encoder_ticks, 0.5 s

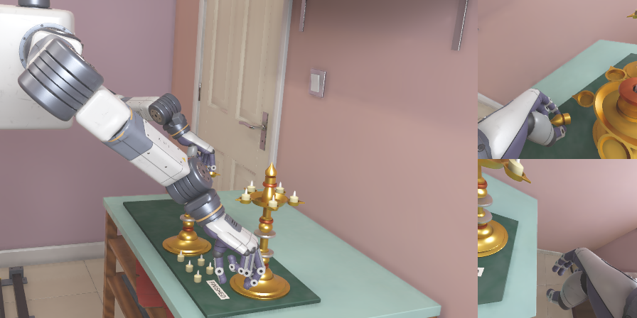R joints 79 98 -119 116 24 -40 87, 379 -521 933, 0 0 -100, 86 -50 0, 34, tips 15 22 124, 24 71 125, 6 72 126, -10 40 66, -21 39 60. L joints 46 31 -69 113 25 -75 69, 504 23 975, -2 -19 -98, -99 14 0, 8, tips 15 -32 124, 16 -65 125, 7 -45 63, -10 -42 56, -22 -42 51. Torso joints 825. Base. Camera -83 -1474 1440, 41 88 -24, 91 -40 8
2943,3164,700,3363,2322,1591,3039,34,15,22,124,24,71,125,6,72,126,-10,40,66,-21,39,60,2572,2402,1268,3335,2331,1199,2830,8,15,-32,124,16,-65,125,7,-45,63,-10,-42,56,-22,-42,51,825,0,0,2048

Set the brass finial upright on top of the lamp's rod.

2943,3164,699,3363,2321,1591,3039,34,15,22,125,24,72,125,6,72,126,-10,40,66,-21,39,60,2684,2369,1213,3399,2379,1061,2674,0,18,-53,116,19,-45,118,7,-45,63,-11,-42,57,-22,-42,51,825,0,0,2048
